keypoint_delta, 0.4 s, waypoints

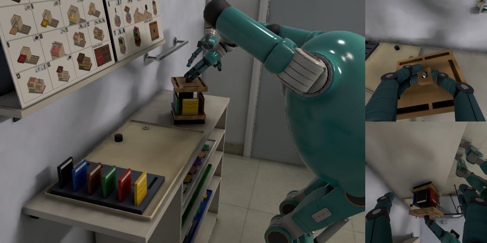R 115 438 1672, -16 82 -54, 95 -1 -30, 126, tips 0 -75 146, 12 74 147, -12 74 147. L 40 423 1437, -74 67 -11, 4 21 98, 19, tips 0 18 145, 12 -16 146, -12 -20 146. Base. Camera 611, 1 40 92, 100 -3 0

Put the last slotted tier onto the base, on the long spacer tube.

R500500500500499500500500500 L501507500500502506500500495t500503500i500497500m500497500 B500500500
